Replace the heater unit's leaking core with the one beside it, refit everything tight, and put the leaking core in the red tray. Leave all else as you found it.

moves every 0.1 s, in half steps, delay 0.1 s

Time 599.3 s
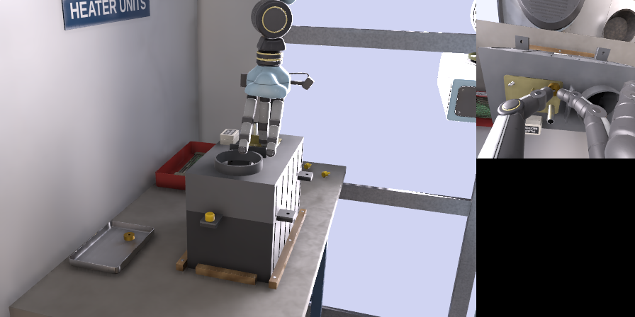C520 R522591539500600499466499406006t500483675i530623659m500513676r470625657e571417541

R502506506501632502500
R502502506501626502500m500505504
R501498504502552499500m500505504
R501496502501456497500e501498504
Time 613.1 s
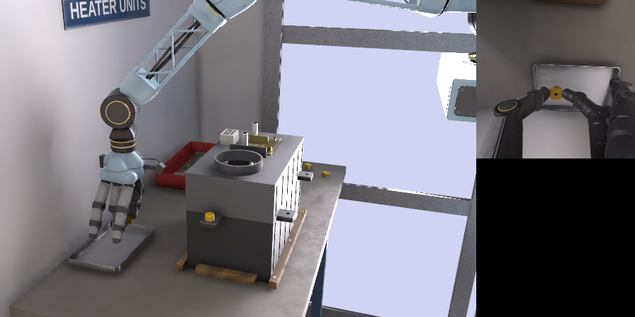C520 R437639536500600500469500405021t500477676i530604672m500522678r470605671e524493535

R524386508500516500500
R534388510500522500500i500495502
R544390513499528498500i500495502r500498500e541394490
R556398517499536498500
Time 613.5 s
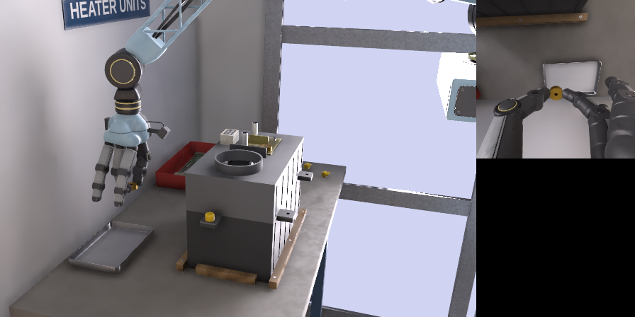C520 R442616537499600500459500409021t500478676i530599674m500522678r470599675e530472535

R566406519499542498500r500498501
R578416523499550498500r500498501
R588424526499556498500
R595436527499562498500
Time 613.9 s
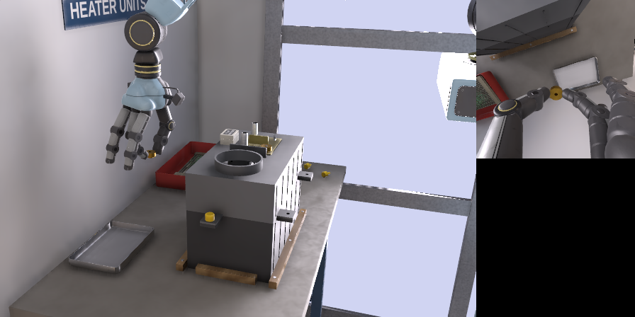C520 R455597541499600500435499424021t500478676i530595676m500522678r470596676e540450533

R599446527499564498500
R604456530499566498500
R609464530499568498500
R611472529501570497500
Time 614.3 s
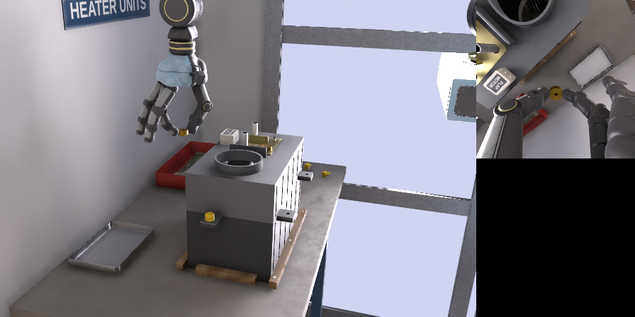C520 R474586546499600500409499459021t500478676i530595676m500522678r470595676e553433530

R611476531501572497500e555448476
R611478531499572498500e555452476
R612480533499572498500
R612484533499570498500
